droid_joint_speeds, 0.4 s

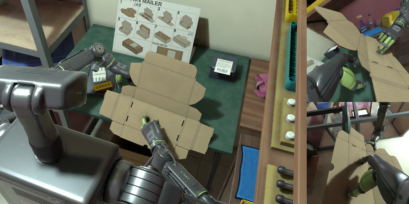R joints 17 45 -57 115 -26 -28 25, 470 -104 854, 78 -3 -62, 33 86 38, 96, tips 15 -10 123, 23 102 125, 6 104 126, -10 40 66, -22 39 60. L joints 68 16 -63 37 114 -73 -66, 593 58 911, -18 -30 -94, -25 94 -25, 50, tips 15 -14 125, 24 -79 125, 6 -79 125, -10 -40 66, -21 -39 60. Torso joints 448. Base. Camera -257 -344 1889, 63 22 -75, 35 -94 2

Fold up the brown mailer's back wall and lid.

[0.03, -0.01, -0.04, -0.01, 0.05, -0.08, -0.04, 0.01, 0.002, 0.006, 0.001, 0.000, 0.000, 0.000, 0.000, 0.000, 0.000, 0.000, 0.000, 0.000, 0.000, 0.000, 0.000, 0.06, 0.07, 0.07, 0.40, -0.01, -0.10, 0.10, 0.49, 0.000, 0.000, 0.000, 0.000, 0.000, 0.000, 0.000, 0.000, 0.000, 0.000, 0.000, 0.000, 0.000, 0.000, 0.000, 0.000, 0.000, 0.000, 0.000]
